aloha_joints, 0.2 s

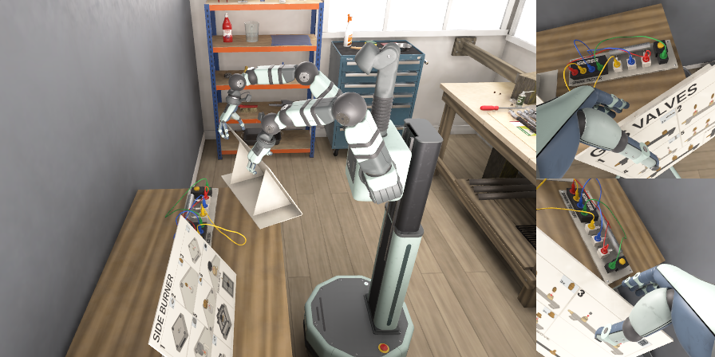R joints 139 10 -13 63 -45 -58 5, 576 -237 1119, -35 5 -93, 86 42 -30, 69, tips 13 0 105, 17 79 107, 3 83 105, -10 84 102. L joints 157 6 38 104 20 -37 55, 464 -9 1114, -23 -57 -79, -78 -38 50, 74, tips 13 6 104, 17 -79 107, 3 -83 105, -11 -83 102. Torso joints 723. Base. Camera 429 1213 1839, 1 -84 -55, -100 0 -1
[2.740, 0.109, 0.669, 1.824, 0.350, -0.637, 0.957, 0.92, 0.013, 0.006, 0.104, 0.017, -0.079, 0.107, 0.003, -0.083, 0.105, -0.011, -0.083, 0.102, 2.427, 0.171, -0.228, 1.099, -0.780, -1.016, 0.087, 0.85, 0.013, 0.000, 0.105, 0.017, 0.079, 0.107, 0.003, 0.083, 0.105, -0.010, 0.084, 0.102, 0.723, 0.000, 0.000, 0.000]

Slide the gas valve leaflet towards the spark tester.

[2.718, 0.090, 0.686, 1.848, 0.348, -0.587, 0.985, 0.88, 0.013, 0.004, 0.105, 0.018, -0.085, 0.105, 0.003, -0.078, 0.105, -0.011, -0.078, 0.102, 2.436, 0.141, -0.276, 1.185, -0.788, -0.935, 0.052, 0.78, 0.013, 0.006, 0.105, 0.017, 0.085, 0.105, 0.003, 0.078, 0.105, -0.010, 0.079, 0.102, 0.723, 0.000, 0.000, 0.000]
